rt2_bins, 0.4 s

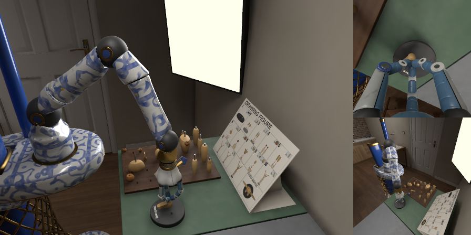R 453 -181 62, 0 0 -100, 17 -99 0, 2, tips 0 -11 145, 8 3 143, -7 5 144. Base. Camera 332 -933 828, 18 85 -49, 98 -21 -2

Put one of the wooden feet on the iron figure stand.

0 128 128 136 128 128 128 255 128 128 128 129 128 129 128 128 129 128 128 128
